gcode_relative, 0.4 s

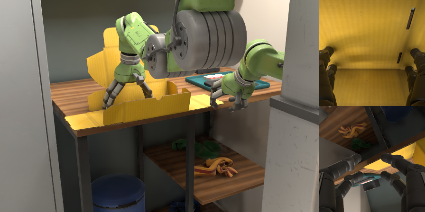R 383 -110 832, 72 -12 -69, 41 87 28, 33, tips 18 -25 146, 18 24 146, -18 24 146, -18 -24 147. L 541 147 818, 19 -1 -98, 4 100 0, 126, tips 19 75 146, 18 -74 146, -18 -75 147, -18 73 147. Base. Camera -495 560 1183, 85 -43 -32, -45 -89 -1

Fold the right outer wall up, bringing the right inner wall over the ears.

T1 G91 G1 X20.7 Y-37.5 Z-48.2 A-15.8 B-7.2 C16.1 S14.6
T1 M100 (thumb) 0.0 4.8 -1.5
T1 M100 (index) 0.0 -3.3 -1.2
T1 M100 (middle) 0.0 -4.1 -1.3
T1 M100 (ring) 0.0 4.6 -1.3
T2 G91 G1 X-0.1 Y-0.3 Z0.1 A0.0 B0.0 C0.0 S117.1
T2 M100 (thumb) -0.2 -0.9 1.1
